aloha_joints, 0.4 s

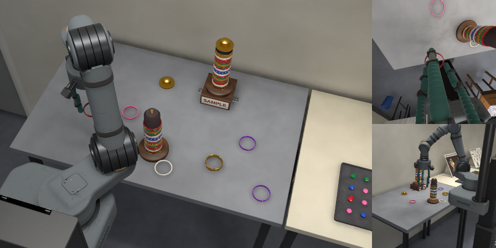R joints 29 -68 11 124 -13 51 -7, 417 99 198, 0 1 -100, 52 -85 -1, 58. Torso joints 782. Base. Camera -396 -417 1388, 57 15 -81, 29 -96 3
[0.513, -1.182, 0.193, 2.167, -0.226, 0.898, -0.123, 0.45, 0.782, 0.000, 0.000, 0.000]

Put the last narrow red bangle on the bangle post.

[0.680, -1.076, 0.097, 2.111, -0.293, 1.097, -0.678, 0.41, 0.782, 0.000, 0.000, 0.000]
